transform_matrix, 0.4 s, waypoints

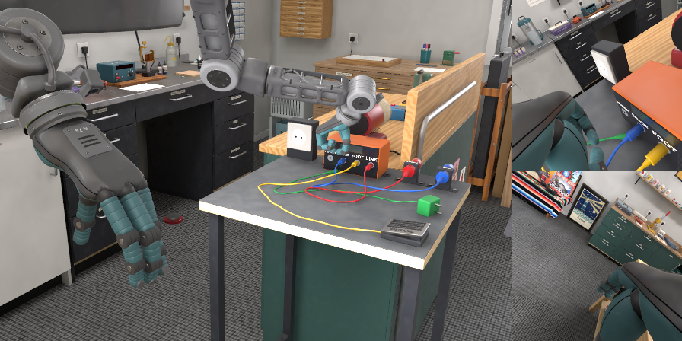R 359 -288 248, 0 0 -100, 100 0 0, 96, tips 15 -12 123, 21 106 124, 4 106 125, -13 107 122. L 148 659 76, 5 17 -98, 99 -14 3, 0, tips 18 -36 107, 19 -56 108, 6 -44 74, -10 -41 66. Base. Camera 760 -609 508, -54 78 -33, 82 58 1
right matrix: -0.001 1.000 -0.001 0.359 1.000 0.001 0.001 -0.288 0.001 -0.001 -1.000 0.248; gripper: 0.096; thumb: 0.015 -0.012 0.123; index: 0.021 0.106 0.124; middle: 0.004 0.106 0.125; ring: -0.013 0.107 0.122
left matrix: 0.134 0.990 0.053 0.148 0.975 -0.141 0.174 0.659 0.179 0.029 -0.983 0.076; gripper: 0.000; thumb: 0.018 -0.036 0.107; index: 0.019 -0.056 0.108; middle: 0.006 -0.044 0.074; ring: -0.010 -0.041 0.066
base: 0.000 0.000 0.000

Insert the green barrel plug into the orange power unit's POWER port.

left matrix: 0.525 0.845 0.105 0.089 0.832 -0.535 0.149 0.637 0.182 0.009 -0.983 0.057; thumb: 0.018 -0.042 0.107; index: 0.020 -0.050 0.107; ring: -0.010 -0.040 0.066
